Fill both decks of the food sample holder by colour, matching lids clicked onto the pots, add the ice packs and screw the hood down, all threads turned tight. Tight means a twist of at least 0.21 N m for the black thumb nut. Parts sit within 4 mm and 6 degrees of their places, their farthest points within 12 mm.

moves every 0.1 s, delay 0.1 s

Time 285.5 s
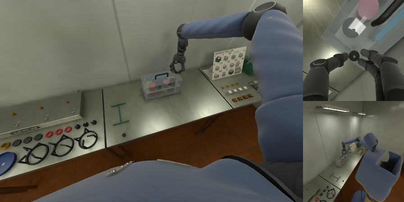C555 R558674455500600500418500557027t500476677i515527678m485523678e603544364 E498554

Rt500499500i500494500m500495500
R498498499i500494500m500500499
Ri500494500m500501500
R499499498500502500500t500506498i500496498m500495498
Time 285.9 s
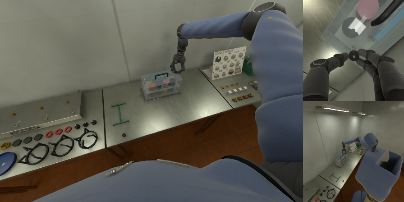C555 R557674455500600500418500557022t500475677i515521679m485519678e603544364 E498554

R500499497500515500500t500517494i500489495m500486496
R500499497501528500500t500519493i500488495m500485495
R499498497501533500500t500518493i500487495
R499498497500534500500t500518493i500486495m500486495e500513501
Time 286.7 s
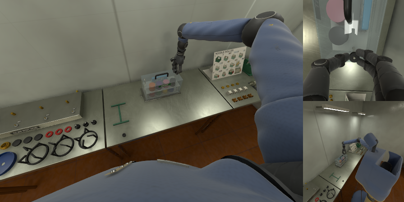C555 R557674454500600500470500595016t500479676i515515677m485520678e607551363 E498554

Rt500526488i500488494m500471488
hold
Rt500519492i500491496m500478492
Rt500507498i500497499m500492498
R504497499t500499500i500501500m500501500
Rt500498500i500502500m500502500
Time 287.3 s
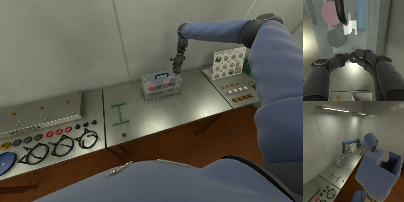C555 R557674454500600500482499598016t500479676i515514677m485522679e608552363 E498554

Rt500497500i500503500m500502500
Rt500496500i500504499m500503500
Rt500490500i500516500m500509500
Rt500493500i500519500m500509499
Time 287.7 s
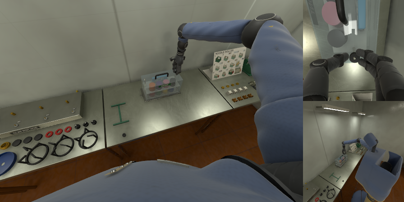C555 R557674454500600500482500598023t500475676i515517677m485525678e608552363 E498554

R502497500500501500500i500518500
Rt500499501i500506501m500501500
R498496498t500497501m500501501
R498485498500499499500i500498501
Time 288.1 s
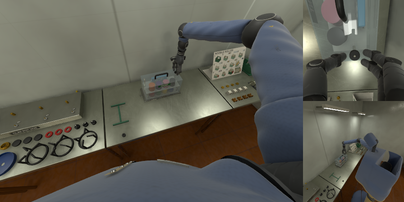C555 R557673454499600500483500599042t500469676i515535678m485532678e607552363 E498554

R497473497500497499500i500498500
R491462490500492500500e502477498
R483459480500487500500e504470496
R474466469500484500500m500500499e502467496
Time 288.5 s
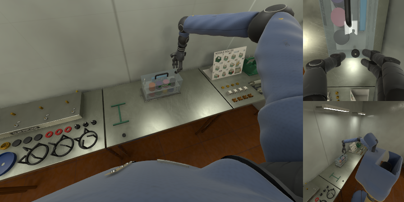C555 R555662451500600501475499597044t500466677i515533678m485533679e609546361 E498554

R467482460499482500500e500476497
R463494458499481500500e498487499
R462501457499480500500e498495500
R463505457499479500500e497498501
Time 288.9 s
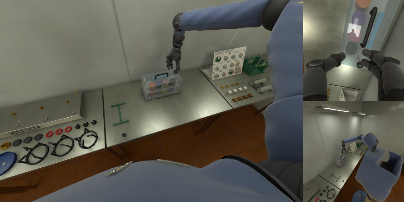C555 R542655435501600501449499586044t500466677i515533678m485533678e612533360 E498554

R464507458499478501500e495499502
R463509457499477501500
R464511457499477500500
R464513458499477500500
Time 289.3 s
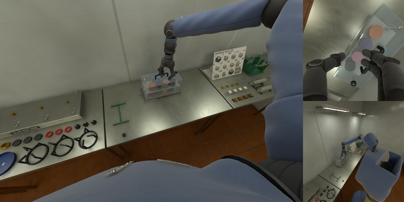C555 R526659417500600501424500565044t500466677i515533678m485533678e610531360 E498554

R464514458499476500500
R465514458500475501500
R465515459500474501500
R466516459499474500500
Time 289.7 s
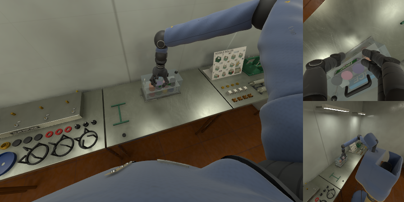C555 R512666399500600501405500533044t500466677i515533678m485533678e604534362 E498554

R465516458499474500500
R465516459500475500500
R466517460500474500500
R465518459499474500500
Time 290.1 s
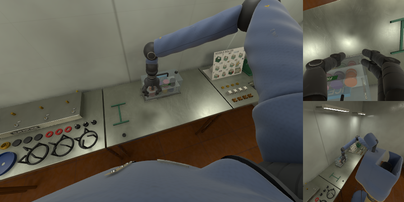C555 R499672384500600501400500499044t500466677i515533678m485533678e593537367 E498554

R466518459499475501500e468511508
R466518460500475501500
R466518460500475500500
R466519460500475500500
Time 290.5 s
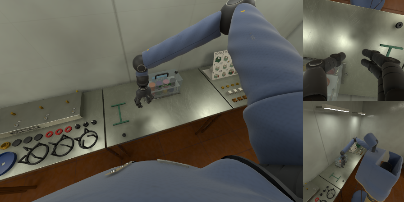C555 R483682365500600500410500456044t500466677i515533678m485533678e578541370 E498554

R466520460500476500500e460514505
R467520460500477501500e459514503
R466521460500478501500
R467522460500478500500
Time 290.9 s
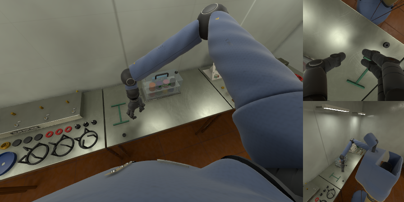C555 R469691348500600500432500427044t500466677i515533678m485533678e559547373 E498554

R468522461500479500500
R467523461500480500500
R467524461500482500500e453520494
R468526462500483501500e455520492
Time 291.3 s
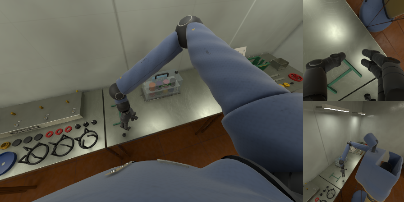C555 R455702331500600500457500409044t500466677i515533678m485533678e539556372 E498554

R471527466500485501500e462525491
R479524475500489500500e478532493
R488519484500492500500e489527495
R496511493
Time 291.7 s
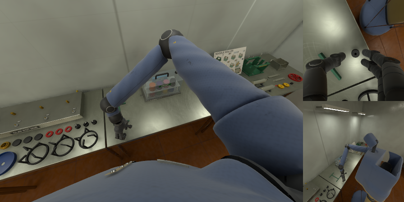C555 R445713319500600500476500403044t500466677i515533678m485533678e522567368 E498554

hold
hold
hold
R499506500e509517500
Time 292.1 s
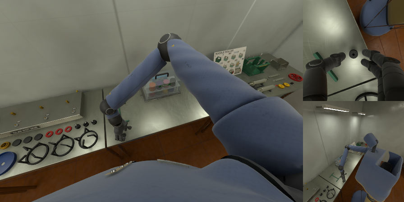C555 R444715318500600500478500402044t500466677i515533678m485533678e520570367 E498554

R499514500t500503500i500497500m500497500e514531499
R499515500t500505499e510527498
R500510500t500502500
R500505500t500506498i500496499m500496499
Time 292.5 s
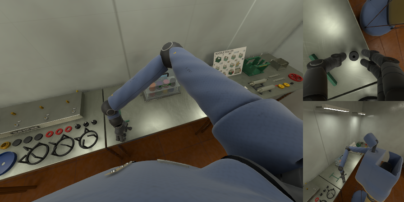C555 R444720318500600499478499402038t500470676i515530678m485531678e524579367 E498554

Rt500499500i500499500m500499500
hold
Rm500501501
Rt500503501i500497501m500497501
R499500499i500496500m500496500
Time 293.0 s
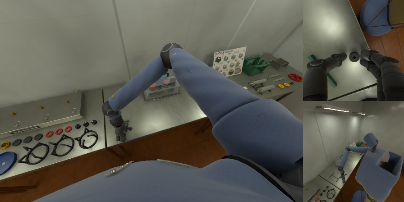C555 R444721318500600500478500402037t500469676i515529678m485530678e524581367 E498554

Rt500505500i500495500m500495500
Rt500506500i500494500m500495500
Rt500506500i500495500m500495500
Rt500505500i500495500m500495500
